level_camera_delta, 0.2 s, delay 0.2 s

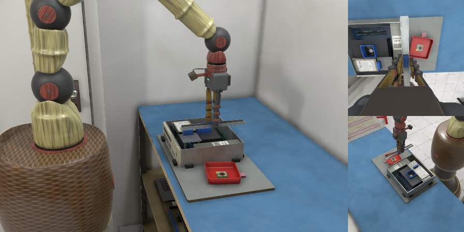R 141 499 1154, 1 100 0, 25 -1 -97, 20. Camera 686, 0 39 92, 100 -1 0

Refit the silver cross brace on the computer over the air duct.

R484528587501500500491
